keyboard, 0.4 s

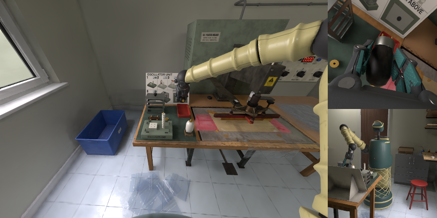R 129 396 734, 6 84 55, 97 -18 18, 48. Head 3 34. Camera 571, 0 57 82, 100 0 0

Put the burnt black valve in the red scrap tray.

> d33 f63 w42 i10 e9 j9 x9
